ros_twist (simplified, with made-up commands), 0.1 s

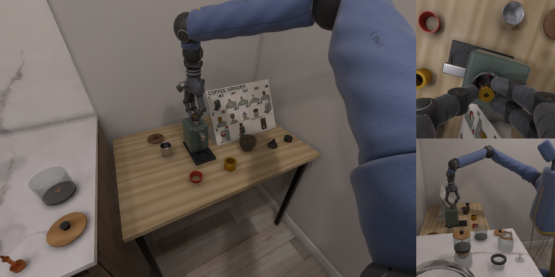R 865 -193 218, 0 0 -100, 94 34 0, 15, tips 0 -21 177, 15 17 178, -15 16 177. Base. Head -17 37. Camera 140 -31 635, 76 -23 -61, -30 -96 0

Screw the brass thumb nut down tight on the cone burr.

twist: {linear: {x: 0.000, y: 0.000, z: 0.000}, angular: {x: 0.00, y: 0.00, z: 0.00}}
gripper: {position: 0.025}
thumb: {thumb_x: 0.000, thumb_y: -0.009, thumb_z: 0.000}
index: {index_x: 0.000, index_y: 0.000, index_z: 0.000}
middle: {middle_x: 0.000, middle_y: 0.000, middle_z: 0.000}
cmd_vel: {linear: {x: 0.000, y: 0.000}, angular: {z: 0.00}}
head: {pan: 0.00, tilt: 0.00}
